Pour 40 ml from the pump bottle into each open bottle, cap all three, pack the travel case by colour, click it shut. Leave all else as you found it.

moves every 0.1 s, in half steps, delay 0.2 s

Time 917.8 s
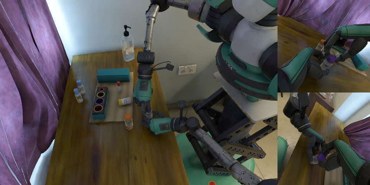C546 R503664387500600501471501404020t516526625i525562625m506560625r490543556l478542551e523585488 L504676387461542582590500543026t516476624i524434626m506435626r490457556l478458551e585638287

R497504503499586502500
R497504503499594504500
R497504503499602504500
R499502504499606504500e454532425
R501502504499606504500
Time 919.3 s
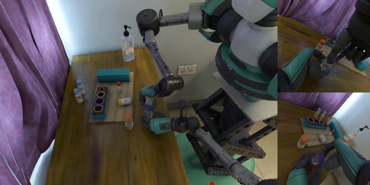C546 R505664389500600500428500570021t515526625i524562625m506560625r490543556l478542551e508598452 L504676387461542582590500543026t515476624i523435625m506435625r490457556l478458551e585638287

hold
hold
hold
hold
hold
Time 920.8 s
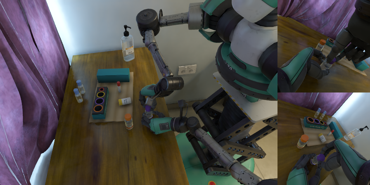C546 R505664389500600500428500570021t516526625i524562625m506560625r490543556l478542551e508598452 L504676387461542582590500543026t515476624i523435625m506435625r490457556l478458551e585638287

hold
hold
hold
hold
hold
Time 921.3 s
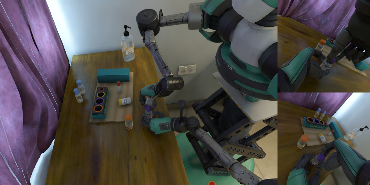C546 R505664389500600500428500570021t516526625i524562625m506560625r490543556l478542551e508598452 L504676387461542582590500543026t515476624i523435625m506435625r490457556l478458551e585638287

hold
hold
hold
hold
hold
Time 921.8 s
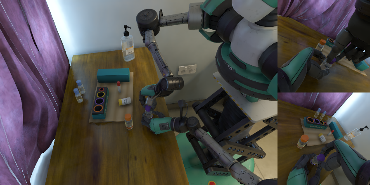C546 R505664389500600500428500570021t516526625i524562625m506560625r490543556l478542551e508598452 L504676387461542582590500543026t515476624i523435625m506435625r490457556l478458551e585638287

hold
hold
Rt502519495i498490497
hold
hold
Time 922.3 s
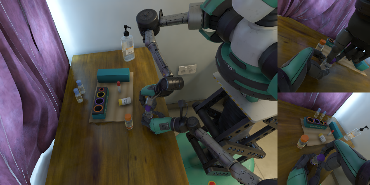C546 R505664389500600500428500570021t516526625i524562625m506560625r490543556l478542551e508598452 L504676387461542582590500543026t515476624i523435625m506435625r490457556l478458551e585638287

hold
hold
hold
hold
hold
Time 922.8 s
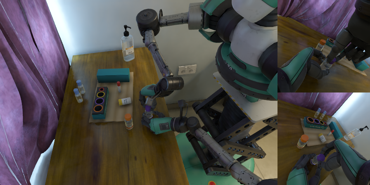C546 R505664389500600500428500570021t515526625i524562625m506560625r490543556l478542551e508598452 L504676387461542582590500543026t515476624i523435625m506435625r490457556l478458551e585638287

hold
hold
hold
hold
hold
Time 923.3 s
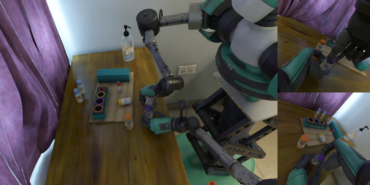C546 R505664389500600500428500570021t515526625i524562625m506560625r490543556l478542551e508598452 L504676387461542582590500543026t515476624i523435625m506435625r490457556l478458551e585638287

hold
hold
hold
hold
hold
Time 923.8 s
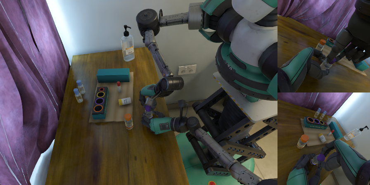C546 R505664389500600500428500570021t515526625i524562625m506560625r490543556l478542551e508598452 L504676387461542582590500543026t515476624i523435625m506435625r490457556l478458551e585638287

hold
hold
hold
hold
hold
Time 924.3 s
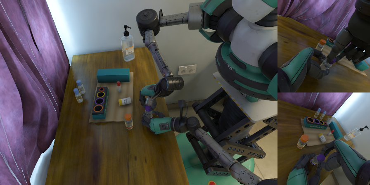C546 R505664389500600500428500570021t515526625i524562625m506560625r490543556l478542551e508598452 L504676387461542582590500543026t515476624i523435625m506435625r490457556l478458551e585638287

hold
hold
hold
hold
hold
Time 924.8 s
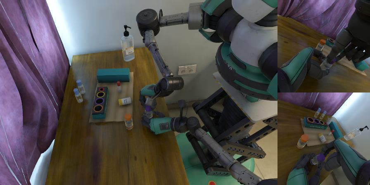C546 R505664389500600500428500570021t515526625i524562625m506560625r490543556l478542551e508598452 L504676387461542582590500543026t515476624i523435625m506435625r490457556l478458551e585638287

hold
Lt501470490
hold
Rt501519495i499491497
Rt500513497i499494498m500496498
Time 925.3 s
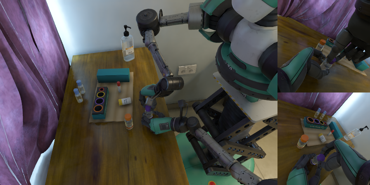C546 R505664389500600500428500570021t515526625i524562625m506560625r490543556l478542551e508598452 L504676387461542582590500543026t515476624i523435625m506435625r490457556l478458551e585638287

Rt500503500i500499500m500499500
Rt500499500i499501500m500501500
Rt500499500i500502500m500502500
Rt500499500i500502500m500502500
R500500500t501499500i500503500m500503500
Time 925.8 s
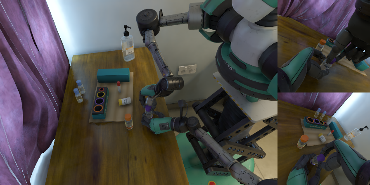C546 R505664389500600500428500570024t515523625i524563625m506561625r490543556l478542551e508598452 L504676387461542582590500543026t515476624i523435625m506435625r490457556l478458551e585638287

Rt501495499i500508500m500509500r500499502l500499501
Rt500491499i500511500m500512500r500498506l501498505
Rt500493499m500510500r500499504l500499503
Rt500498500r500497504l501498506
Rt500503500r500499505
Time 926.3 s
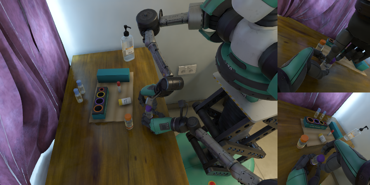C546 R505664389500600500428500570041t515517624i524573625m506572625r490541559l478540554e508598452 L504676387461542582590500543026t515476624i523435625m506435625r490457556l478458551e585638287

hold
Rr500501503l500500502
hold
R499500498500494500500r500500501e498488499
R498498493500470500500e497462503
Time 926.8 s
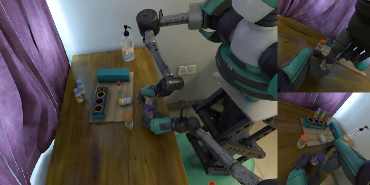C546 R505664389500600500428500570043t515518624i524575625m506575625r490540565l478539559e508598452 L504676387461542582590500543026t515476624i523435625m506435625r490457556l478458551e585638287

R496498491500444500500
R497500495501422498500e506458545
R498500499501408498500
R500498500500402500500
R502500501500400500500
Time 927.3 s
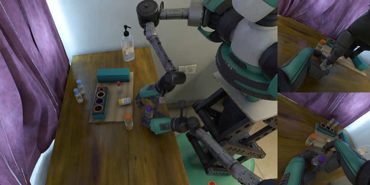C546 R504664388500600500404500529042t515518624i524576625m506575625r490540566l478539559e508590456 L504676387461542582590500543026t515476624i523435625m506435625r490457556l478458551e585638287

R502500501501400498500
R500500500501400498500
R500500500499400498500e545474571
R499500502499404498500
R500498500499418498500e517460515
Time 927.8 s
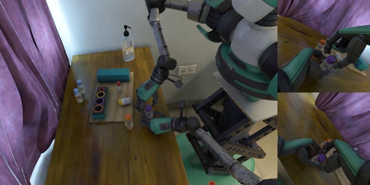C546 R504665388500600501426501433042t515518624i524576625m506575625r490540566l478539559e519582482 L504676387461542582590500543026t515476624i523435625m506435625r490457556l478458551e585638287

R500498500499430498500
R498498499499436498500
R496498501500446500500e492458471
R496498501499454502500e496502493
R500500500500456500500e500540515
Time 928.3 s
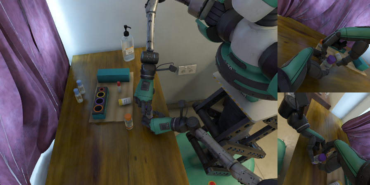C546 R505664387500600500479500402042t515518624i524576625m506575625r490540566l478539559e521572482 L504676387461542582590500543026t515476624i523435625m506435625r490457556l478458551e585638287

R502500499499456498500
R502500499501444498500e495568509
R502500499501424498500e486572490
R501500502501408498500
R502498501498400499500
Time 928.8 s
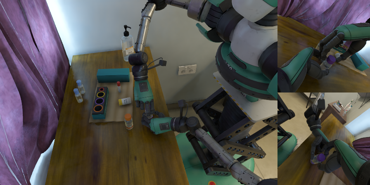C546 R504664387500600501526501403042t515518624i524576625m506575625r490540566l478539559e520580483 L504676387461542582590500543026t515476624i523435625m506435625r490457556l478458551e585638287

R502498499498406499500e464514434
R501500498501422498500
R500500500502446501500
R499500502502476501500
hold
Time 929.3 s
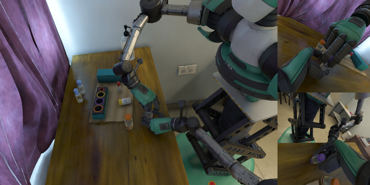C546 R505664387500600500589500455042t515518624i524576625m506575625r490540566l478539559e511589467 L504676387461542582590500543026t515476624i523435625m506435625r490457556l478458551e585638287

R499500502500500500500
R500500500
hold
hold
hold
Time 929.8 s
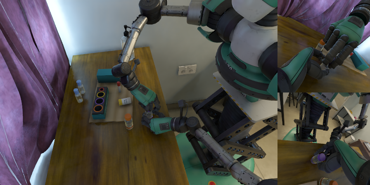C546 R505664388500600500590500457042t515518624i524576625m506575625r490540566l478539559e511589467 L504676387461542582590500543026t515476624i523435625m506435625r490457556l478458551e585638287

hold
hold
hold
hold
hold
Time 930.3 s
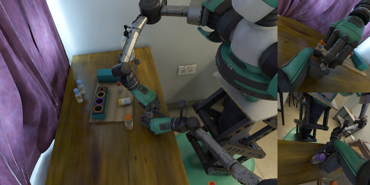C546 R505664388500600500590500457042t515518624i524576625m506575625r490540566l478539559e511589467 L504676387461542582590500543026t515476624i523435625m506435625r490457556l478458551e585638287

Rt500505500i500495500m500495500
Lt503470491
Ri500494500m500495500
Rt500504500i500494500m500495500
Ri500494500m500495500
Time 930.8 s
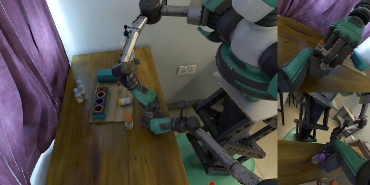C546 R505664388500600500590500457034t515522624i524571625m506571625r490540566l478539559e511589467 L504676387461542582590500543027t515477625i523435625m506435625r490457556l478458551e585638287

Rt500503500i500494500m500495500
Rt500504500i500494500m500495500
Ri499500500m500495500
Rt499499500m500498500
Rt500508498i499493498m500497498
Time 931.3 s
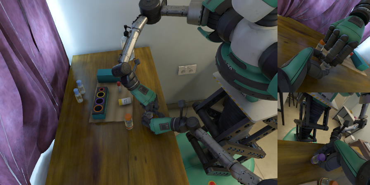C546 R505664388500600500590500457024t516526624i525565626m506564625r490540566l478539559e511589467 L504676387461542582590500543027t515477625i523435625m506435625r490457556l478458551e585638287

Rt501516496i499488497m500493497r500500497l501500497
Ri499489497
Rt502517495i498489497m500492497r500500497
Rr500500497l501501498
Rm499493497l501501498
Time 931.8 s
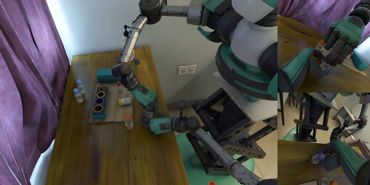C546 R505664388500600500590500457021t515527624i525564626m506563625r490540563l479539557e511589467 L504676387461542582590500543027t515477625i523435625m506435625r490457556l478458551e585638287

Rr500500497l500500498
Rr500501497l500500498
hold
Rr500501498l500501498
hold
